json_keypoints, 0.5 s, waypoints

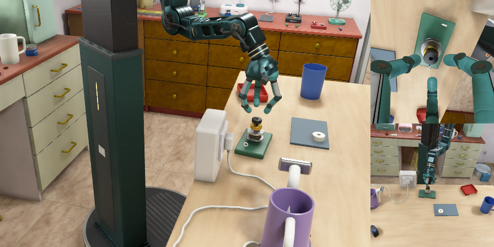R 145 -418 138, 0 0 -100, -29 96 0, 43, tips 0 -30 153, 26 15 152, -26 15 152. Base. Camera -716 -1134 638, 56 69 -46, 78 -62 2
{"arm": {"points": [144.6, -417.8, 258.1, 153.9, -448.4, 138.2, 135.6, -388.1, 138.0], "thumb": [0.0, -29.8, 152.6], "index": [25.8, 14.9, 152.4], "middle": [-25.8, 14.9, 152.4]}, "base": [0.0, 0.0, 0.000]}

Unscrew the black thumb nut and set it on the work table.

{"arm": {"points": [148.7, -418.0, 217.0, 157.9, -448.6, 97.1, 139.7, -388.2, 96.9], "index": [25.5, 15.3, 152.5], "middle": [-25.5, 15.3, 152.5]}}
